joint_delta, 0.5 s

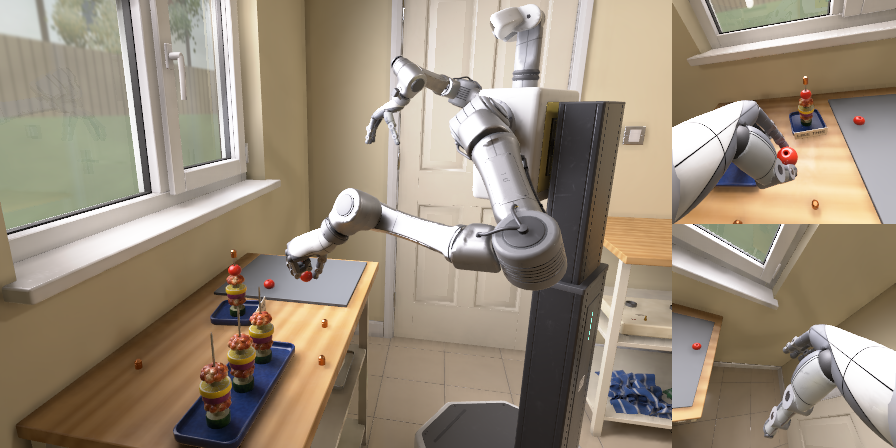R joints 91 50 -58 111 -111 96 -104, 559 -59 429, 0 0 -100, 100 0 0, 104, tips 9 -10 133, 25 112 135, 7 113 135, -11 113 131. L joints -46 44 22 138 29 -55 72, 320 545 160, 33 -28 -90, -65 -76 0, 15, tips 15 -27 134, 17 -68 135, 7 -49 68, -11 -46 60. Torso joints 787. Base. Camera -397 1192 536, 67 -70 -26, -73 -69 -1

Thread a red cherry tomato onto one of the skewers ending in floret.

R500500500499500500499500 L441485629426546502543485t499489497i502511497m500500500r500501500 B500500500
